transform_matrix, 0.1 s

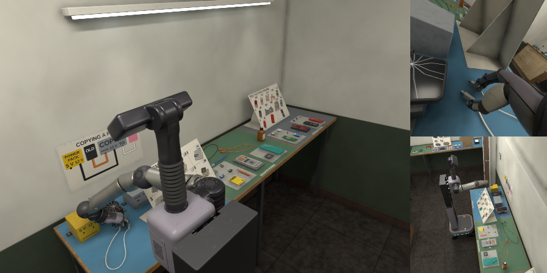R 516 -17 29, 24 -19 -95, -60 -80 1, 27, tips 12 19 104, 20 59 105, 5 60 105, -8 34 56. Base. Camera -444 366 917, 63 -64 -44, -73 -69 -5
matrix: 0.760 -0.604 0.238 0.516 -0.575 -0.797 -0.187 -0.017 0.303 0.006 -0.953 0.029; gripper: 0.027; thumb: 0.012 0.019 0.104; index: 0.020 0.059 0.105; middle: 0.005 0.060 0.105; ring: -0.008 0.034 0.056
base: 0.000 0.000 0.000

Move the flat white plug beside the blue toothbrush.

matrix: 0.758 -0.603 0.249 0.518 -0.574 -0.798 -0.185 -0.018 0.310 -0.002 -0.951 0.018; thumb: 0.012 0.020 0.104; index: 0.020 0.058 0.105; ring: -0.008 0.034 0.055
